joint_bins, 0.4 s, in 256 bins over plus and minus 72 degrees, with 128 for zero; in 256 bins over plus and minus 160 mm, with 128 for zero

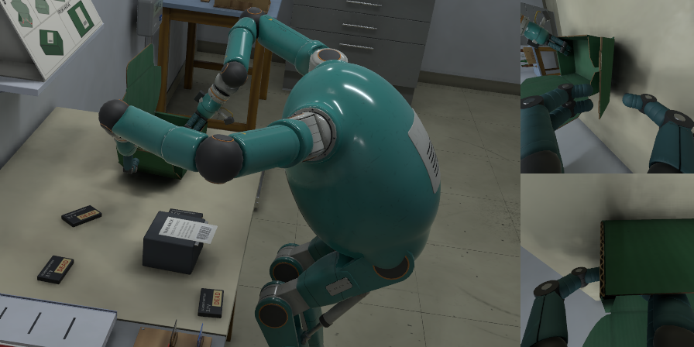R joints 121 66 -87 140 57 -83 12, 468 -112 26, 52 4 -85, -7 100 0, 5, tips 0 -12 128, 12 10 129, -12 9 129. L joints 93 102 -58 108 -37 64 112, 481 238 121, 2 -72 -70, -2 70 -72, 37, tips 0 28 130, 12 -26 131, -12 -26 130. Torso joints 295. Base. Camera -104 1819 972, 15 -87 -46, -97 -23 11

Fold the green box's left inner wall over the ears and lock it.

128 128 128 128 128 128 128 0 128 128 128 128 128 128 128 128 128 117 126 123 127 128 119 115 69 128 122 124 128 127 128 128 128 128 128 128 128 128
